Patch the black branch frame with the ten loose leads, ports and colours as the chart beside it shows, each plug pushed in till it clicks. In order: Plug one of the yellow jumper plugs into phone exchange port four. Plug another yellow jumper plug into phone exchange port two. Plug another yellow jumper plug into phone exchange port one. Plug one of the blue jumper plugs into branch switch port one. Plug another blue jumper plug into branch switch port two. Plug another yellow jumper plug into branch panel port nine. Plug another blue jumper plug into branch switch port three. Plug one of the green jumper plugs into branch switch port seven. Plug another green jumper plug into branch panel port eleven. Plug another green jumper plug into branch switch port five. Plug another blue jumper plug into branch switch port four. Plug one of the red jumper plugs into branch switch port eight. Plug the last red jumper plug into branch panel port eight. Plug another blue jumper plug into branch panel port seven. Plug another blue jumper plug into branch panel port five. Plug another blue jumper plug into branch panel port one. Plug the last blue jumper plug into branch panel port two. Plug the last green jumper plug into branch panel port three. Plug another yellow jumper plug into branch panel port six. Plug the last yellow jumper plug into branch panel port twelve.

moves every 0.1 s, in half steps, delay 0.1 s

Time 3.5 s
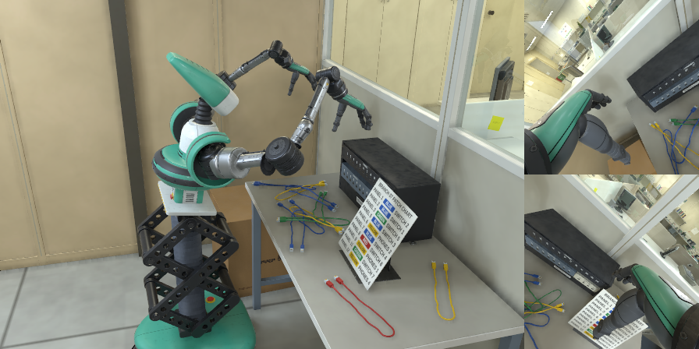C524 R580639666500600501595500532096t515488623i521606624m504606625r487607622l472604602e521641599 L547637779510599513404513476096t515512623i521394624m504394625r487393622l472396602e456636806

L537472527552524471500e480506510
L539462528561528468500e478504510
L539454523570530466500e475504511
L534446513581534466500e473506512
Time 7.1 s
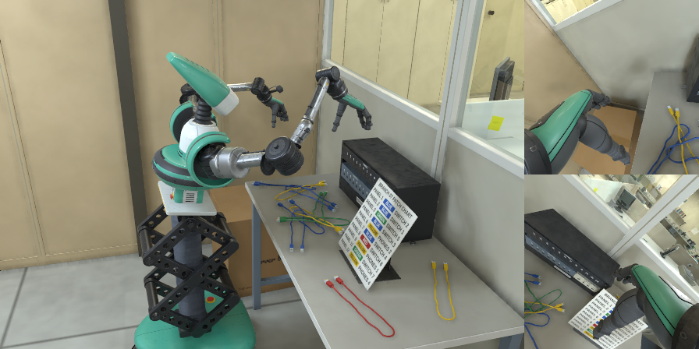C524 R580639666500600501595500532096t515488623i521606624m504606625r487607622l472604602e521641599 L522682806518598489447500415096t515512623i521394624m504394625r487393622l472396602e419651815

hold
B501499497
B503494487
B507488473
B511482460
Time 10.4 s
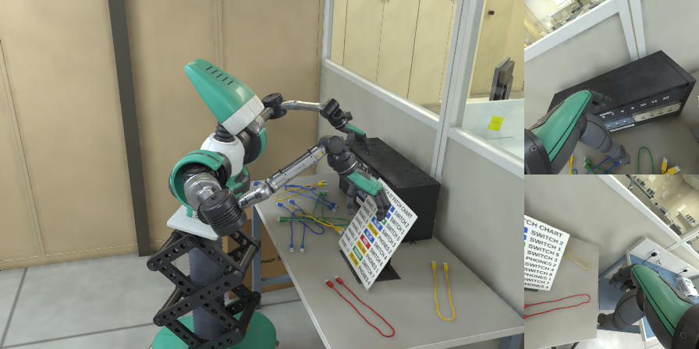C524 R577665550500600501599500483058t515510624i521583626m504583625r488584622l473588609e480651527 L596682703509598481409500458096t515512623i521394624m504394625r487393622l472396602e515651767

R536622480500490500500t500503500i500498500m500498500r500498500l500497500e497536495
R536624480500488500500t501516498i500490499m500493499e501536498
R536622478499488498500t500501500i500498500m500498500l500499500
R536622478499490498500l500499500
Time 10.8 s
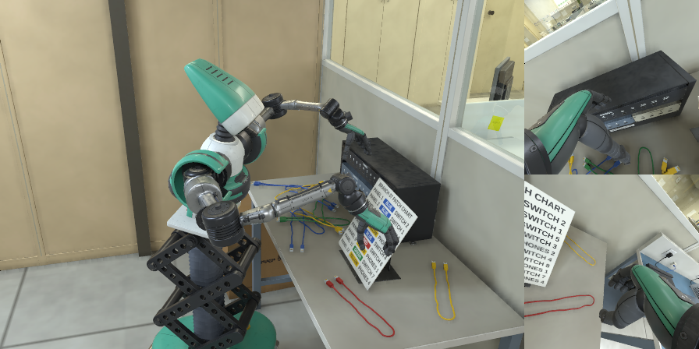C524 R584690545499600500600501491043t516520624i521577625m504580625r488581622l473584609e479659526 L596682703509598481409500458096t515512623i521394624m504394625r487393622l472396602e515651767

R536622480499490498500
R538622480499488498500l500499500
R538622478499488498500e528536513
R538620480500488500500e536536520
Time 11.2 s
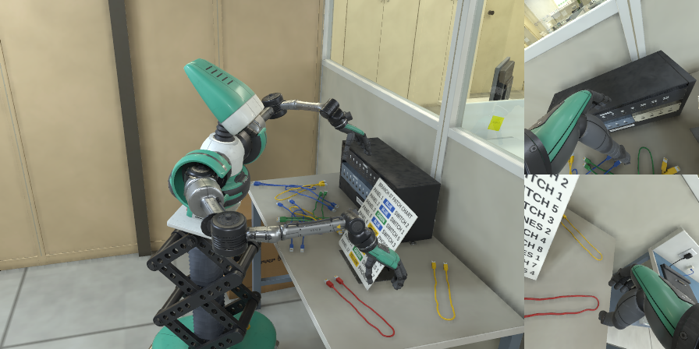C524 R592716541500600500600500499053t515513624i521581626m504581625r488581622l473583609e483667527 L596682703509598481409500458096t515512623i521394624m504394625r487393622l472396602e515650767

R534608481500490500500e537538521
R529592484499492498500e533536522
R522566488
R515540494499496498500
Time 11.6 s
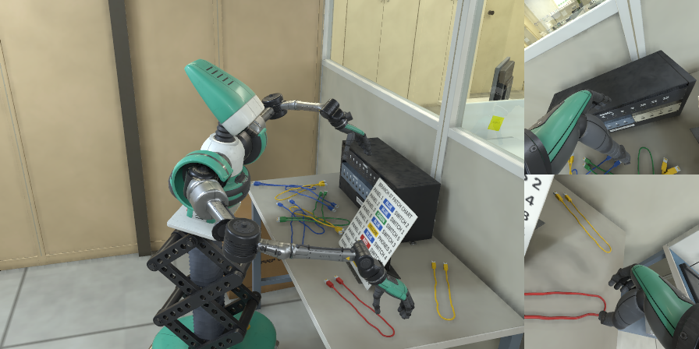C524 R599738537499600500600501506053t515513624i521581626m504581625r488581622l473583609e491675531 L596682703509598481409500458096t515512623i521394624m504394625r487393622l472396602e515651767

R508518498
hold
R500498500
hold
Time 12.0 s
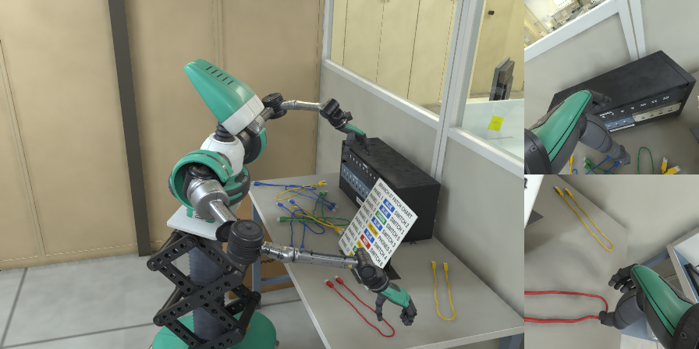C524 R600741537500600500600500507053t515513624i521581626m504581625r488581622l473583609e493677533 L596682703509598481409500458096t515512623i521394624m504394625r487393622l472396602e515651767

R500500500t500503500i500497500m500497500r500497500l500498500
R502506501t500505500i500495500m500495500r500495500l500496500
R506516500499500498500t500505500i500495500m500495500r500495500l500496500
R509526502t500504500i500495500m500495500r500495500l500496500
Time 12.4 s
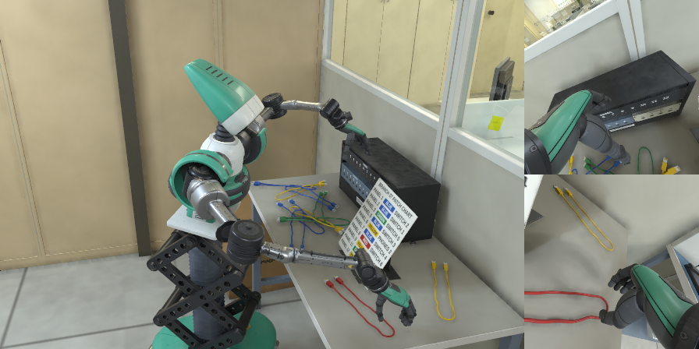C524 R600742537500600500600500507046t515516624i521577626m504578625r488578622l473580609e493677533 L596682703509598481409500458096t515512623i521394624m504394625r487393622l472396602e515651767

R511532501499500496500t500503500i500498500m500499500l500496500
R511530501t501512498i500493499m500497499
R508522500t500501500i500498500m500499500
R504512499t500507498i500495499m500496499
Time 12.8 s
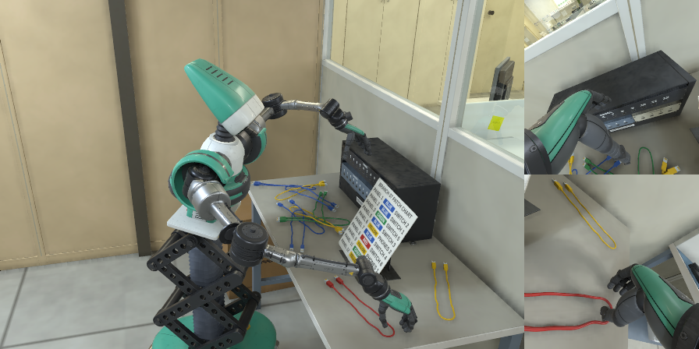C524 R603748537502600500600498507033t516524624i521571625m504574625r488574622l473576609e495680536 L596682703509598481409500458096t515512623i521394624m504394625r487393622l472396602e515651767

R500504500t499495501i500503501m500500501
Ri500503500
hold
hold
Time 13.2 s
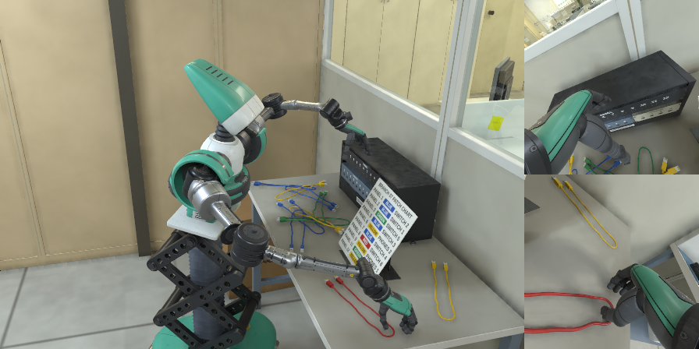C524 R603749537502600500600498507037t515521624i521573625m504573626r488574622l473576609e496681536 L596682703509598481409500458096t515512623i521394624m504394625r487393622l472396602e515651767

hold
R500498500
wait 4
R500502500
R500506500
R500508500
R499506498
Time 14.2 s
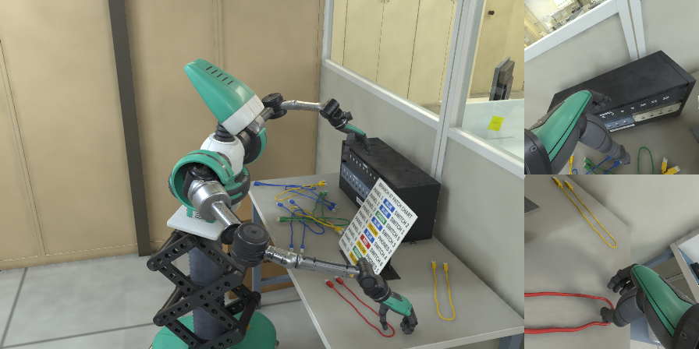C524 R603750537502600500600498507038t515520625i521574625m504574626r488574622l473576609e496681536 L596682703509598481409500458096t515512623i521394624m504394625r487393622l472396602e515651767

R499506498
R498508501
R500500500
hold
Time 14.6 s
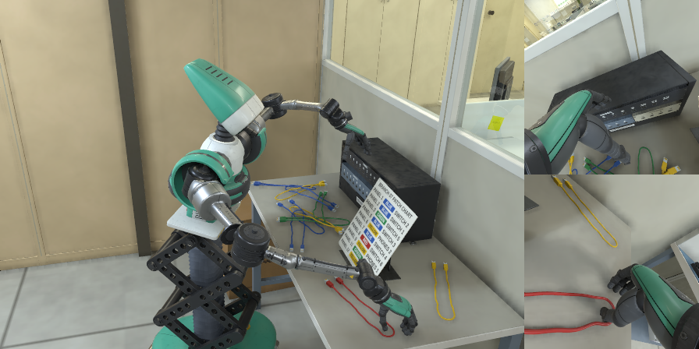C524 R603750537502600500600498507038t515520625i521574625m504574626r488574622l473576609e496682537 L596682703509598481409500458096t515512623i521394624m504394625r487393622l472396602e515651767

hold
hold
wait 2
R498500499
R489500497
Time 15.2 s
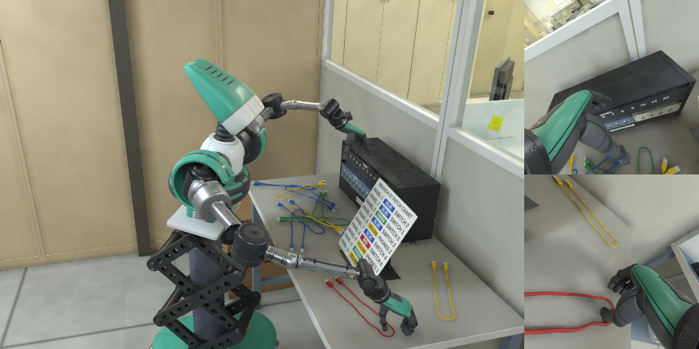C524 R603750537502600500600498507039t515520625i521574625m504574626r488574622l473576609e496682537 L596682703509598481409500458096t515512623i521394624m504394625r487393622l472396602e515651767

R480500495
R464502491500502500500
R451502488t500500499
R443504486
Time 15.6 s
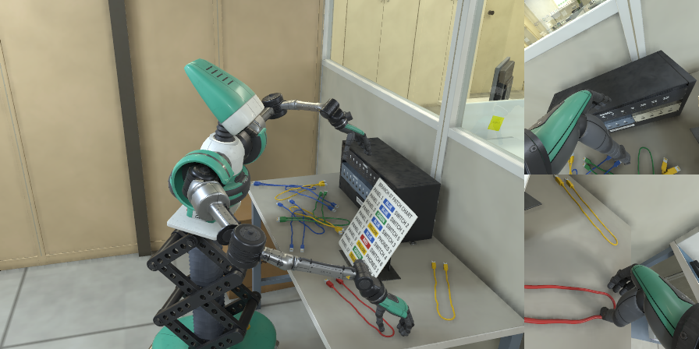C524 R599750536502600500600498507038t515521625i521574625m504574626r488574622l473576609e492681534 L596682703509598481409500458096t515512623i521394624m504394625r487393622l472396602e515651767

R438504485
R438502485
R438502485t500498501
R438504485t500498501m500499499
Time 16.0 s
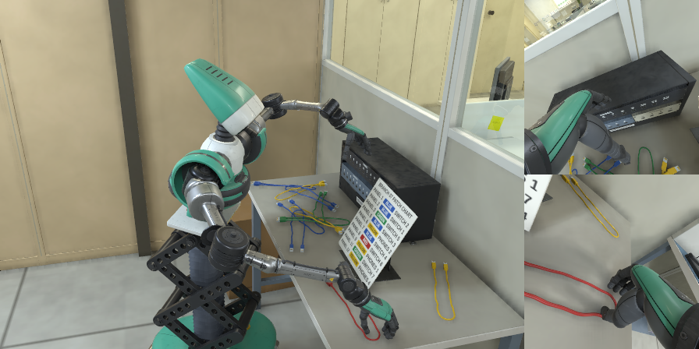C524 R587751533502600499600498506037t515522623i521574625m504574626r488574622l473576609e481679528 L596682703509598481409500458096t515512623i521394624m504394625r487393622l472396602e515651767

R438504485
R440504485
R445502486t500496501
R456502489t500495501
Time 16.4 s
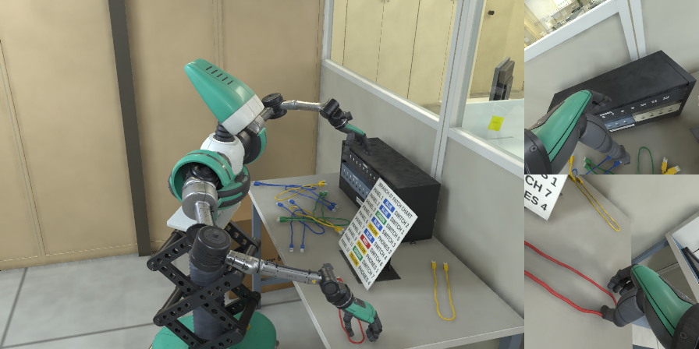C524 R575751530502600499600498506035t515523624i521574625m504573625r488574622l473576609e469677524 L596682703509598481409500458096t515512623i521394624m504394625r487393622l472396602e515651767

R471502491
R484504496t499496500
hold
hold
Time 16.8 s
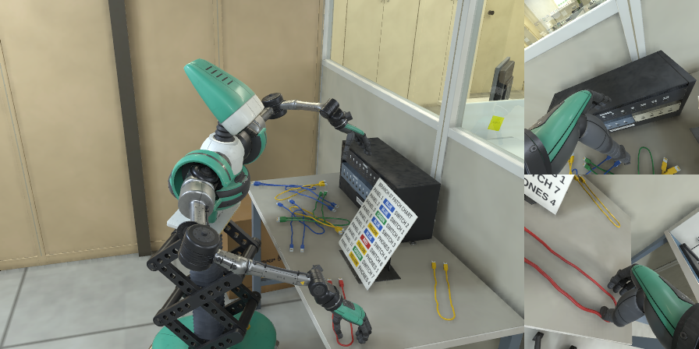C524 R568750528502600499600498506037t516521624i521574625m504573625r488574622l473576609e463675523 L596682703509598481409500458096t515512623i521394624m504394625r487393622l472396602e515651767

Rt499496501
R500498500t499492501i500503500m500504500r500504500l500504500
R499492498t499485500i500509500m500509500r500509500l500509500
R499482498t499485500i500508500
R502458499502502499500t500495499
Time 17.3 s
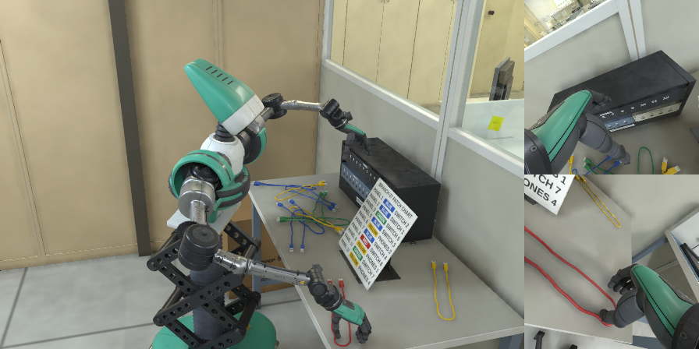C524 R568750528502600499600498506048t514514625i521577625m504577625r488578622l473580609e463675523 L596682703509598481409500458096t515512623i521394624m504394625r487393622l472396602e515651767

R500434500503504503500t501502500
R498408501504508507500t501505500
R498386499505510511500
R498370499506514515500
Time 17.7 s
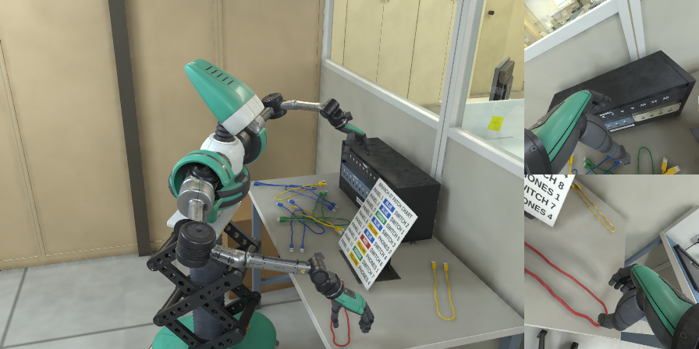C524 R568738528500600501600500503057t515510624i521582625m504582625r488583622l473585609e461672522 L596682703509598481409500458096t515512623i521394624m504394625r487393622l472396602e515651767

R496360499507518519500
R496354499507520521500
R496352499510520522500e540466504
R499354498509518520500e558458508
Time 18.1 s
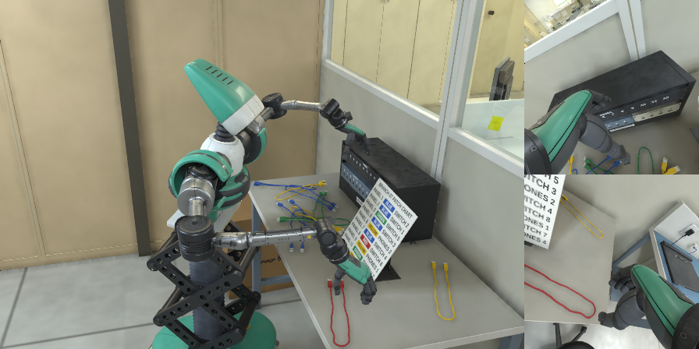C524 R566710528489599507599512492056t515511624i521582625m504582625r488583622l473585609e463667522 L596682703509598481409500458096t515512623i521394624m504394625r487393622l472396602e515651767

R506358498507518521500
R514374498506516517500
R522394498506512515500
R525426500504508509500
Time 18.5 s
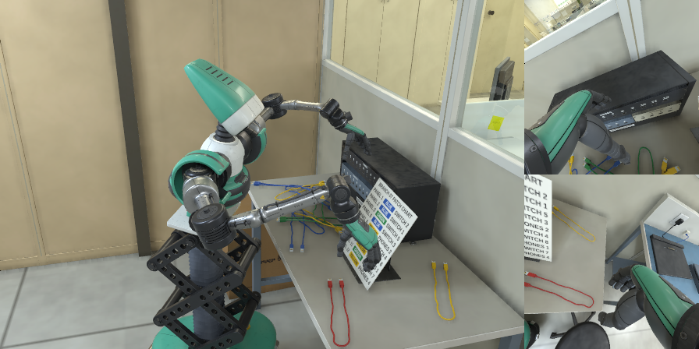C524 R567681528477596515595526481056t515511624i521582625m504582625r488583622l473585609e476659524 L596682703509598481409500458096t515512623i521394624m504394625r487393622l472396602e515651767

R521454503502506506500
R511478501
hold
R499498498500500500500
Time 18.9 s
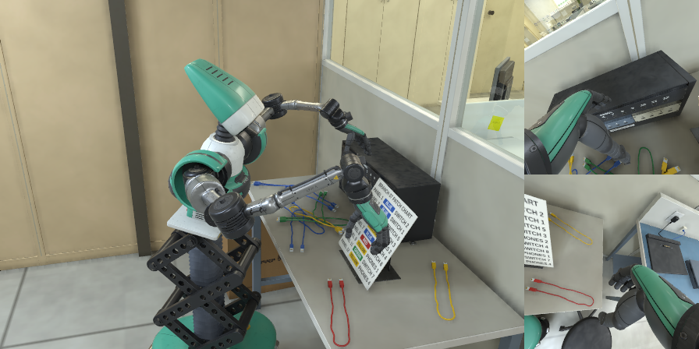C524 R570670528473594518592531477056t515511624i521582625m504582625r488583622l473585609e485654528 L596682703509598481409500458096t515512623i521394624m504394625r487393622l472396602e515651767

hold
hold
hold
hold
hold
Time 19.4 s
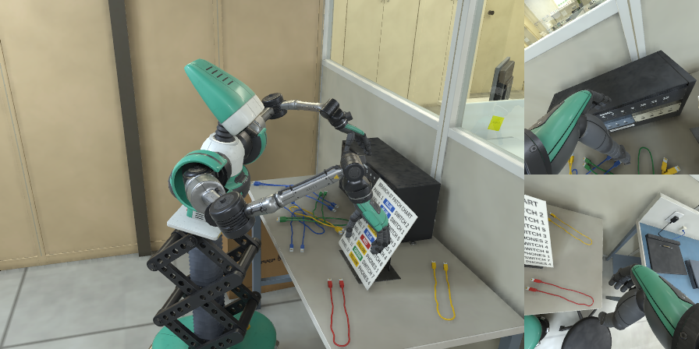C524 R570670528473594518592531477056t515511624i521582625m504582625r488583622l473585609e485654528 L596682703509598481409500458096t515512623i521394624m504394625r487393622l472396602e515651767

R501502502
hold
R500500500
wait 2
B500500503
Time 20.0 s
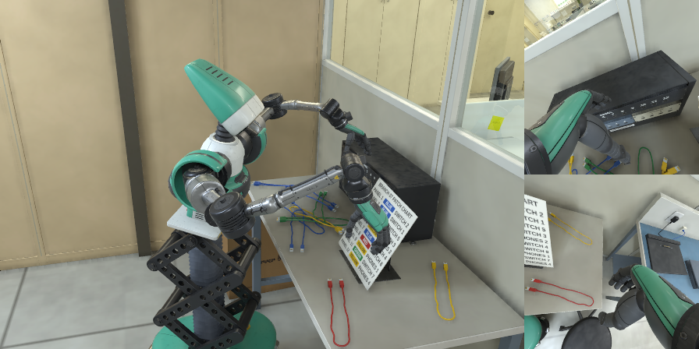C524 R571670528473594518592531477056t515511624i521582625m504582625r488583622l473585609e485654528 L596682703509598481409500458096t515512623i521394624m504394625r487393622l472396602e515651767

B500499511
B501497523
B501495536
B501494548
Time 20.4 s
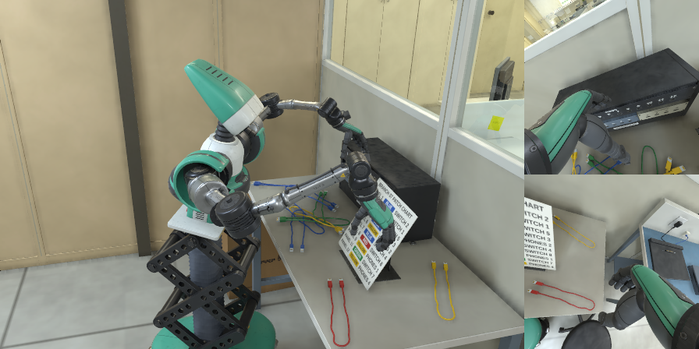C524 R576670533472595517593531482056t515511624i521582625m504582625r488583622l473585609e489654529 L594682709510598481411500454096t515512623i521394624m504394625r487393622l472396602e511651768

B501493558
B502491566
B502490573
B502490578
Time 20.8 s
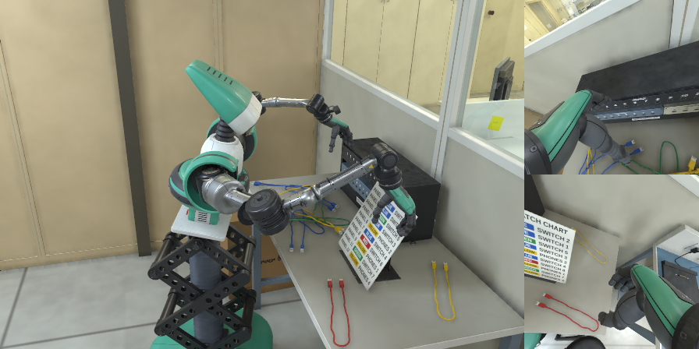C524 R595670552470594512595531498056t515511624i521582625m504582625r488583622l473585609e508654533 L582682728513598483421500439096t515512623i521394624m504394625r487393622l472396602e492651773

B502490580
B503490581
B503490579
B502491575
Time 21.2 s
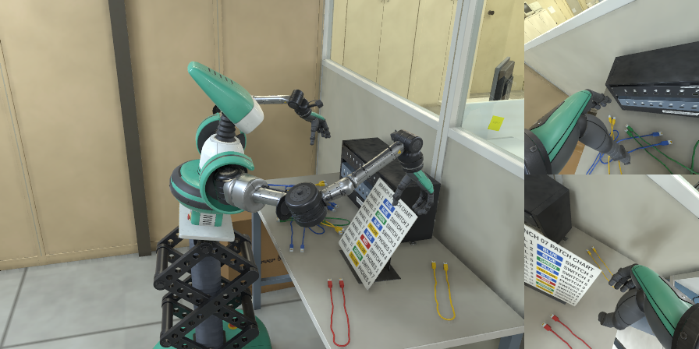C524 R614670582468594505593531520056t515511624i521582625m504582625r488583622l473585609e534654543 L561682751516598487437500423096t515512623i521394624m504394625r487393622l472396602e464651773

B502492568
B502492561
B501493551
B500495540
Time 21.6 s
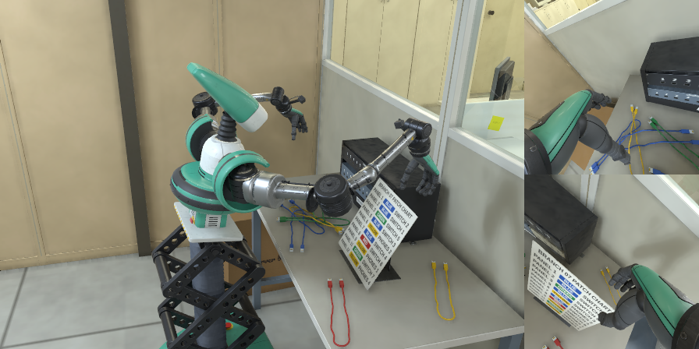C524 R624670610467594498588531537056t515511624i521582625m504582625r488583622l473585609e554654557 L541682766519598490453500412096t515512623i521394624m504394625r487393622l472396602e440651769

B501497527
B501498515
hold
hold
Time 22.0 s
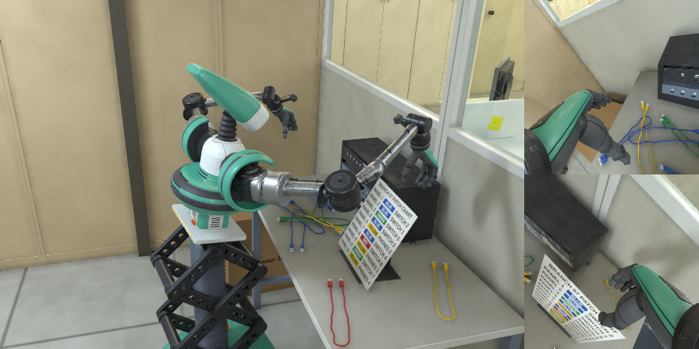C524 R627670620467594496585531543056t515511624i521582625m504582625r488583622l473585609e562654565 L532682770519598491459500409096t515512623i521394624m504394625r487393622l472396602e429651765

hold
hold
hold
hold
R500502500500504504500
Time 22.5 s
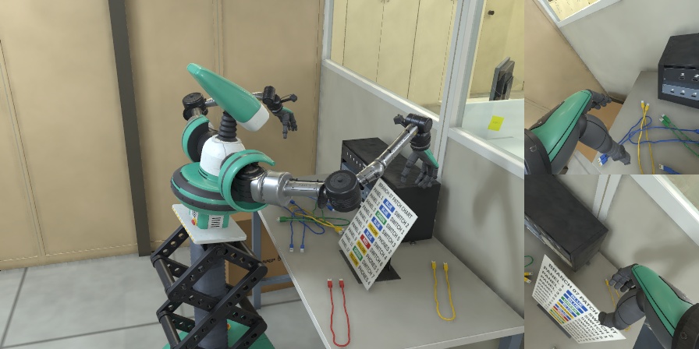C524 R627670620467594496585531543056t515511624i521582625m504582625r488583622l473585609e562654565 L532682770519598491459500409096t515512623i521394624m504394625r487393622l472396602e429651765

R501504503500508509500
R500510504500514513500
R501514507501518521500
R502520505502524528500
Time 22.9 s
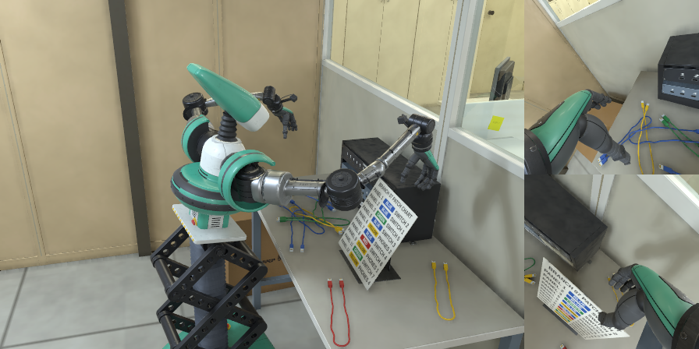C524 R627672621460592499585537537056t515511624i521582625m504582625r488583622l473585609e563654567 L533682770519598491459500409096t515512623i521394624m504394625r487393622l472396602e429651765

R503520508501528530500
R503520508499528529500
R501516507501522525500
R500512504500516518500
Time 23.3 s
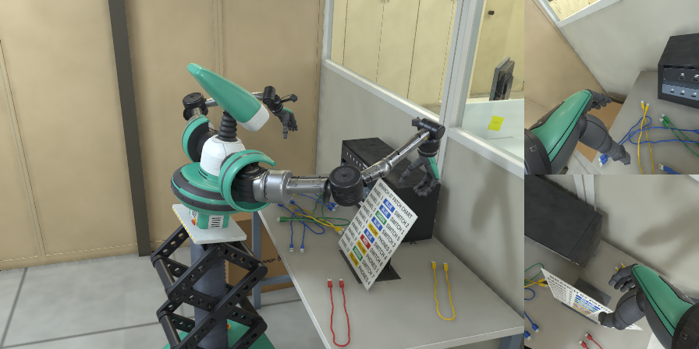C524 R626675623443581509581555522056t515511624i521582625m504582625r488583622l473585609e565654574 L533682770519598491459500409096t515512623i521394624m504394625r487393622l472396602e429651765

R500508500499510511500
R500504500500506504500
hold
R500498500500500500500
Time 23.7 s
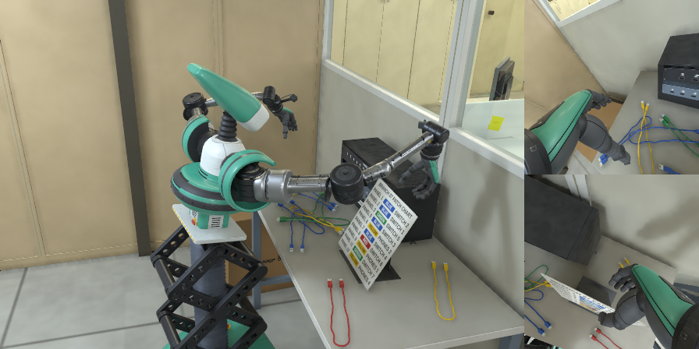C524 R626677623438577513578560516056t515511624i521582625m504582625r488583622l473585609e566654577 L533682770519598491459500409096t515512623i521394624m504394625r487393622l472396602e429651765

hold
hold
R494508499t500503500i500497500m500498500r500497500l500498500
R487516500t500508500i500492500m500492500r500492500l500492500
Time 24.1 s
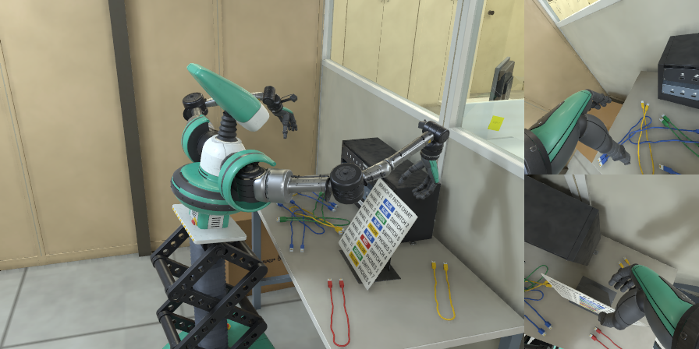C524 R626677623438577513578560517056t515511624i521582625m504582625r488583622l473585609e566654577 L533682770519598491459500409096t515512623i521394624m504394625r487393622l472396602e429651765

R479530501500502500500t500512500i500488500m500489500r500488500l500489500
R472538502t500503500i500498500m500500501r500495500l500494500
R467544504t501516497i500492499m500497500r500495500l500495500
R466542506t500502500i500496500m500496500r500496500
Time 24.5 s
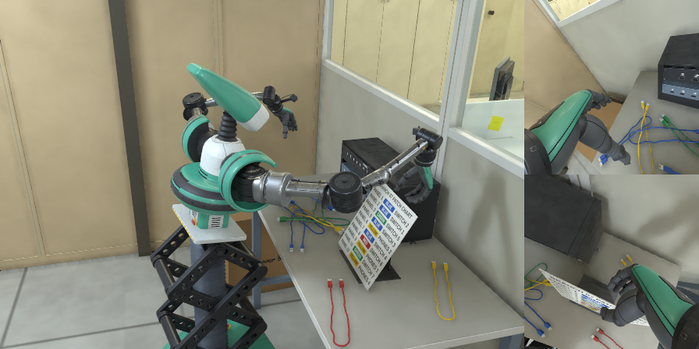C524 R622684624438577513578560516039t515520624i521574625m504575625r488573622l473575609e565658571 L533682770519598491459500409096t515512623i521394624m504394625r487393622l472396602e429651765

R468540507t500503500m500495500r500495500l500496500
R471534506t499500501i500497500m500495500r500494500l500496500
R478526505t500503500i500496500m500495500r500494500l500495500
R486518502i500496500m500495500r500494500l500495500e492500485
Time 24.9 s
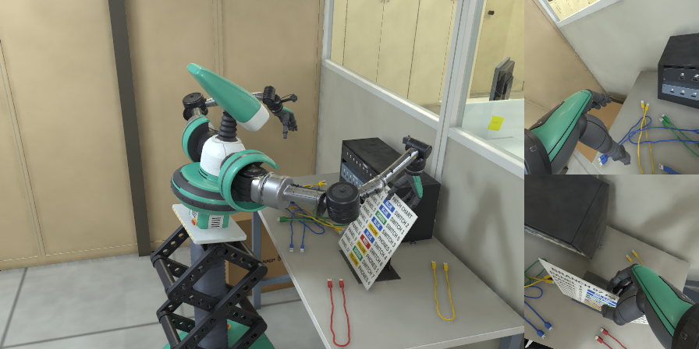C524 R615691625438577514578560516028t515526624i521568625m504569625r488567622l473570609e562663564 L533682770519598491459500409096t515512623i521394624m504394625r487393622l472396602e429651765

R493508501t500504500i500496500m500495500r500494500l500495500
Ri500496500m500495500r500494500l500495500
Rt500503500i500496500m500495500r500494500l500494500
Rt500504500i500496500m500495500r500494500l500494500
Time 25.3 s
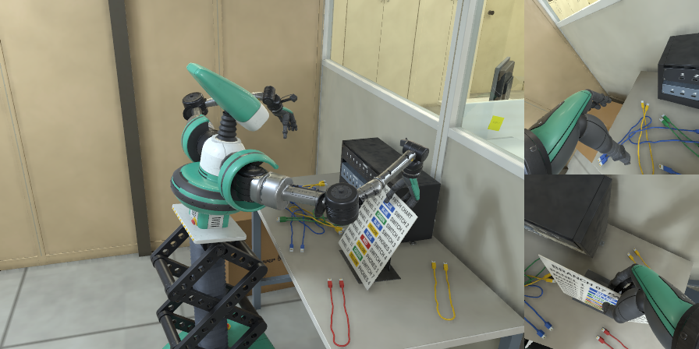C524 R614693625438577514578560516018t515530624i521562625m504563625r488559622l472564609e561663562 L533682770519598491459500409096t515512623i521394624m504394625r487393622l472396602e429650765

Rt500504500i500496500m500495500r500500499l500494500
Rt500504500i500495500m500495500r500501499l500494500
Rt500504500i500495500m500495500l500494500
Rt500504500i500495500m500500499
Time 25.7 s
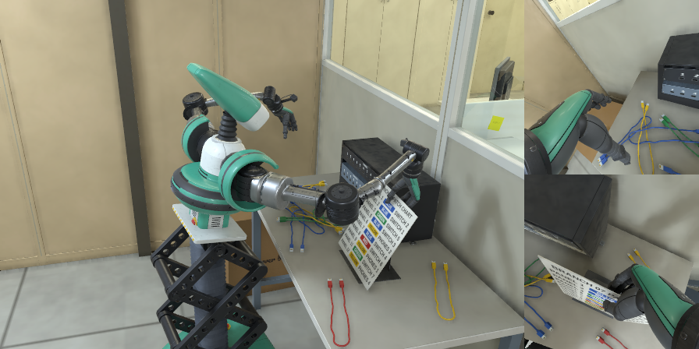C524 R614693625438577514578560516008t515534624i521557625m504558626r487559622l472556610e561663562 L533682770519598491459500409096t515512623i521394624m504394625r487393622l472396602e429650765

Rt500504500i500495500
Rt500504500
R497498501t500504500i500500499
hold
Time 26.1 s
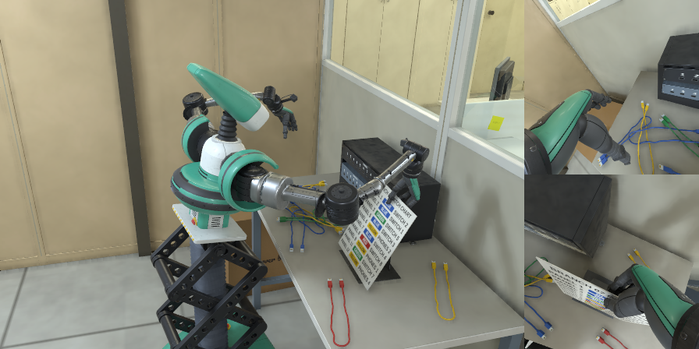C524 R614693625438577514578560516002t515539624i521554626m504558625r487559622l472553610e561663562 L533682770519598491459500409096t515512623i521394624m504394625r487393622l472396602e429650765

Rt501514494i499490496m500497499r500498499l501498499
Rt503527486i498481492m500493497r500497499l501497499
R500496500t505535479i498475489m500490496r501496498
R500490500i496477489r501497499l501497499
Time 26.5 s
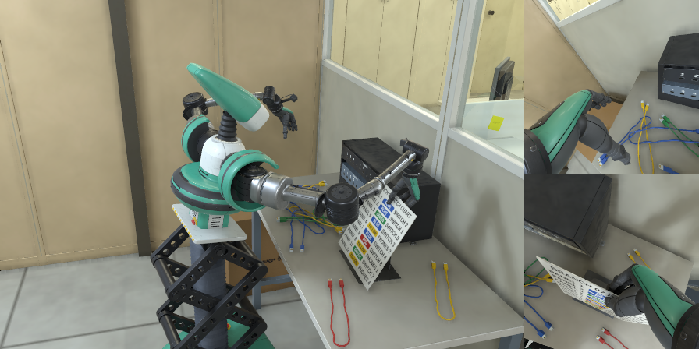C524 R614693625438577514578560516000t516542623i525552625m504555624r487556621l473553609e561663562 L533682770519598491459500409096t515512623i521394624m504394625r487393622l472396602e429650765

R500476500m501494497l500497499
R500462500i497476488
R498452499i497476488
R500446500
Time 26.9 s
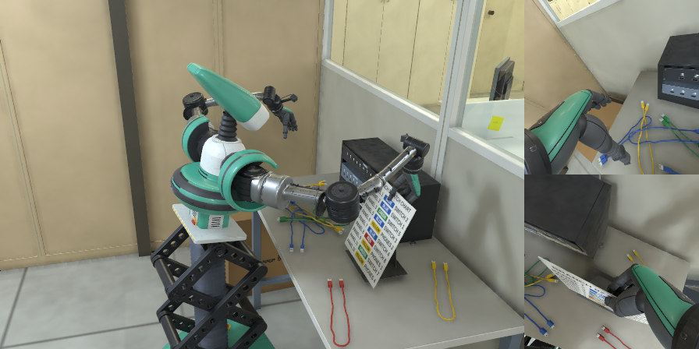C524 R614688625438577514578560516000t515542623i521553626m504555624r488555620l472552609e561662563 L533682770519598491459500409096t515512623i521394624m504394625r487393622l472396602e429650765

R500450500
R500462500
R498478499
hold
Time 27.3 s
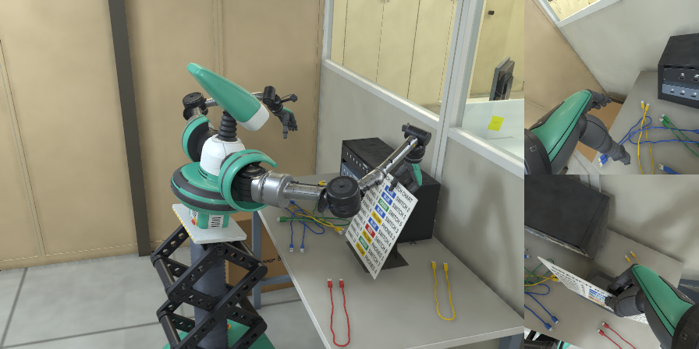C524 R614680625438577514579560516000t515542623i522553626m505554623r488555620l472552609e562659565 L533682770519598491459500409096t515512623i521394624m504394625r487393622l472396602e429650765

hold
hold
B500500496
B500500484
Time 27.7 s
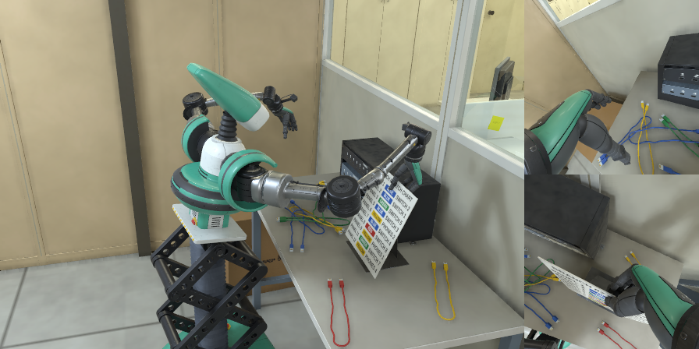C524 R614679625438577514578560516000t515542623i522553626m505554623r488555620l472552609e562658565 L533682770519598491459500409096t515512623i521394624m504394625r487393622l472396602e429650765

B499501467
B499501451
Rt506534480l502498499 B499501439
B499501432
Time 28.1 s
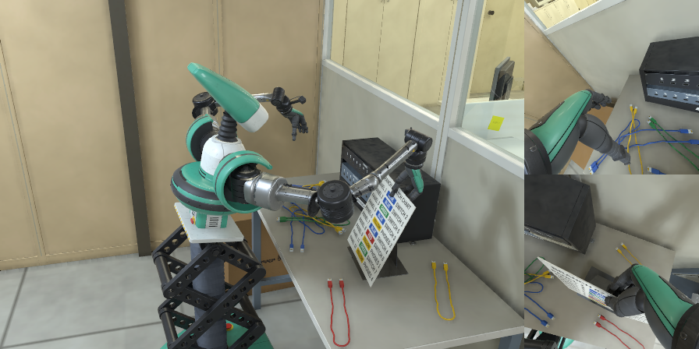C524 R611679609440577520580560507000t515542623i522553626m505554623r488555620l472552609e555658557 L546682761518598489449500414096t515512623i521394624m504394625r487393622l472396602e440650768

B498501430
B498501434
B499501443
R498496502500500502500 B499501457
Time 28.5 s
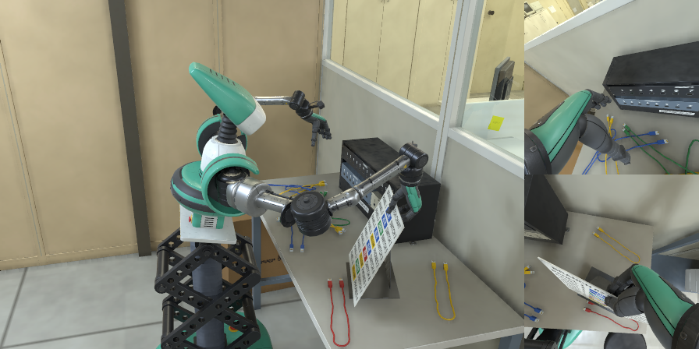C524 R602679580445577532580560492000t515542623i522553626m505554623r488555620l473552609e537658540 L567682742516598486434500425096t515512623i521394624m504394625r487393622l472396602e464650769

B500500475
hold
hold
hold
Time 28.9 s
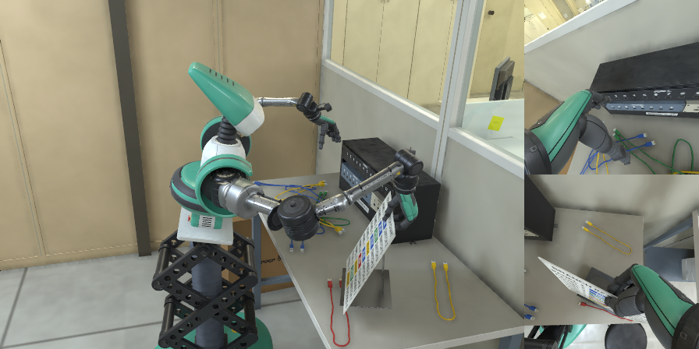C524 R598679572447577535579560487000t515542623i522553626m505554623r488555620l473552609e528658534 L573682735515598485429500429096t515512623i521394624m504394625r487393622l472396602e475650768

hold
Rt507534480i497475487r500498499l501499500
hold
hold
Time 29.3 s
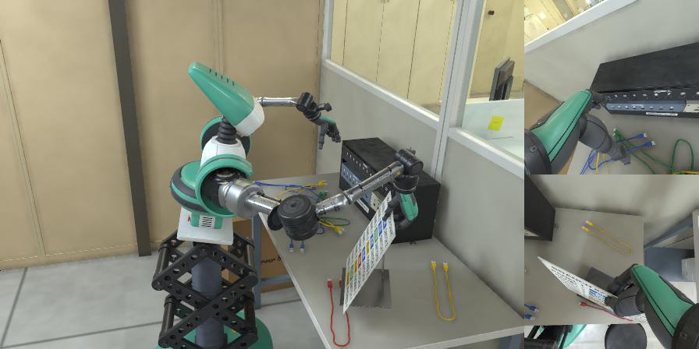C524 R598679572447577535579560487000t516542623i522553626m505554623r488555620l473552609e528658534 L573682736515598485429500429096t515512623i521394624m504394625r487393622l472396602e475650768

R501498494500504502500
R503498486500510502500
R507498472502518500500
R510498461502524500500
